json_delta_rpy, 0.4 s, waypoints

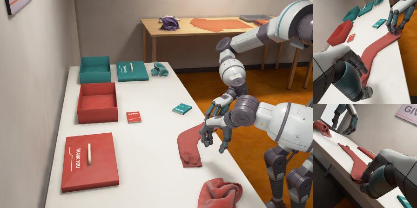R 551 -117 15, 47 16 -87, 83 27 50, 0, tips 22 49 152, 30 69 154, 6 69 154. L 697 156 97, 1 -1 -100, -34 94 -1, 41, tips 22 -27 153, 29 -89 155, 6 -89 154. Base. Camera 1248 976 789, -30 -83 -47, -94 33 2

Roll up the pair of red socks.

{"right": {"position": {"x": 6.6, "y": 1.3, "z": 12.7}, "rotation": {"roll": -3.3, "pitch": 9.9, "yaw": -0.5}, "thumb": {"thumb_x": 0.8, "thumb_y": 11.1, "thumb_z": -3.5}, "index": {"index_x": -0.3, "index_y": -7.0, "index_z": -2.5}, "middle": {"middle_x": 0.1, "middle_y": -4.4, "middle_z": -1.7}}, "left": {"position": {"x": 0.2, "y": 0.0, "z": -0.1}, "grip": 0.34, "thumb": {"thumb_x": -0.2, "thumb_y": 0.4, "thumb_z": 0.0}, "index": {"index_x": 0.0, "index_y": 0.1, "index_z": 0.0}, "middle": {"middle_x": 0.0, "middle_y": 0.1, "middle_z": 0.0}}, "base": {"forward": 0.1, "left": -0.2, "turn_left": 0.0}}
